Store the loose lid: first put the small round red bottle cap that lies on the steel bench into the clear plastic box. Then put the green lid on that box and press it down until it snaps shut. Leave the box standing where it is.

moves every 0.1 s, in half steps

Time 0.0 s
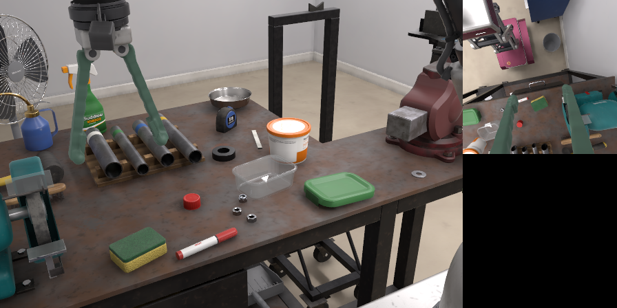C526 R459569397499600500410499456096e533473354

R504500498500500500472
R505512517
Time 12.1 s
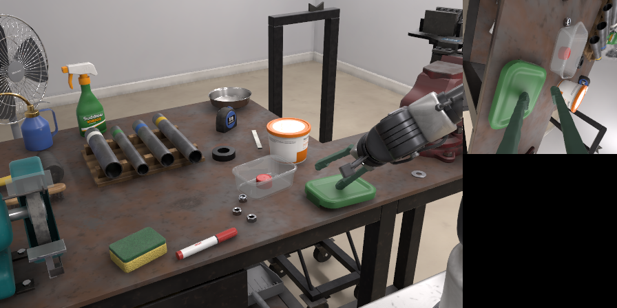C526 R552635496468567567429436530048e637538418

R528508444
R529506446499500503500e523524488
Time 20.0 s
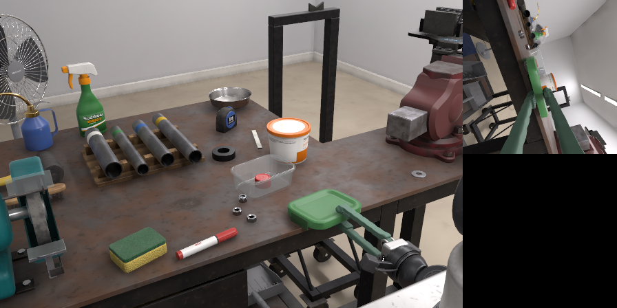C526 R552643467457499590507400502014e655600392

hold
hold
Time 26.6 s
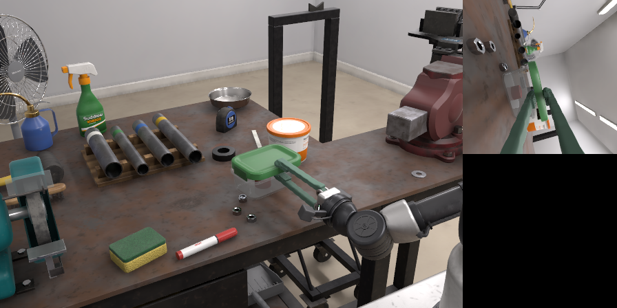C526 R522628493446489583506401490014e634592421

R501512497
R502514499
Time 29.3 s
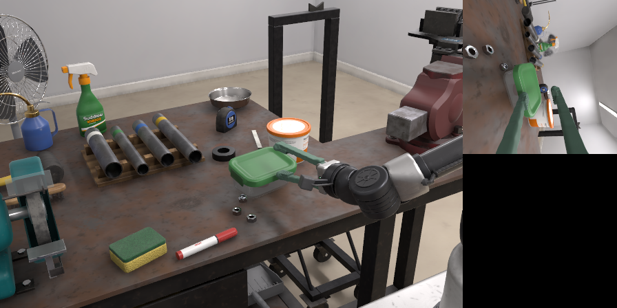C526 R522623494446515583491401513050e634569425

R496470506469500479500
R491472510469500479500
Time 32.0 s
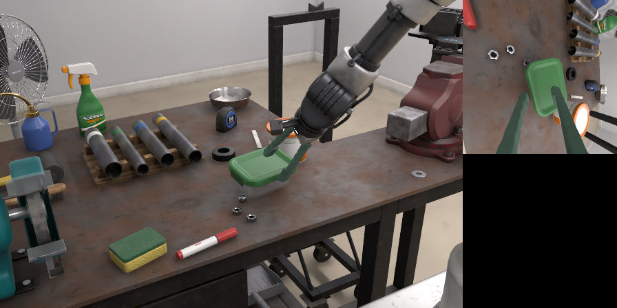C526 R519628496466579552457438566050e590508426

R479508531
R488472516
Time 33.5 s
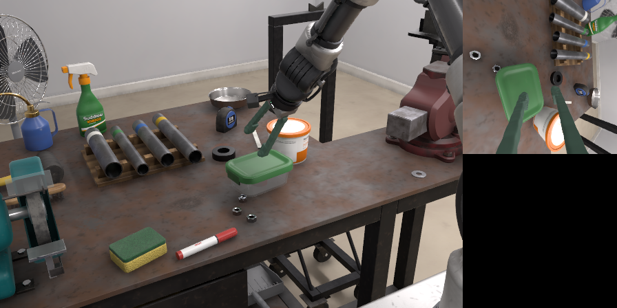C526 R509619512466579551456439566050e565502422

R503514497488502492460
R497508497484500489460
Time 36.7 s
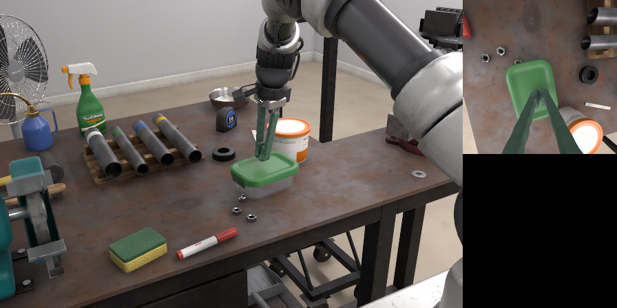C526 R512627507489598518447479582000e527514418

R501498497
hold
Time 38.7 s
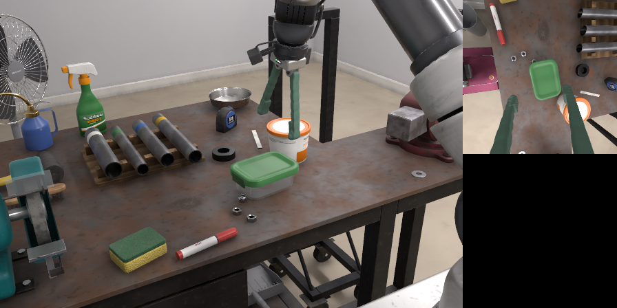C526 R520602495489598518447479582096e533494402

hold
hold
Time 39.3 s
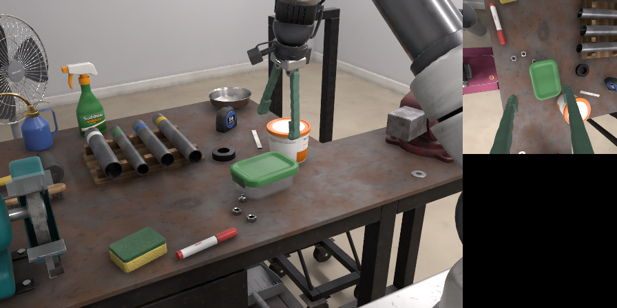C526 R520602495488598518447479582096e533494402

done
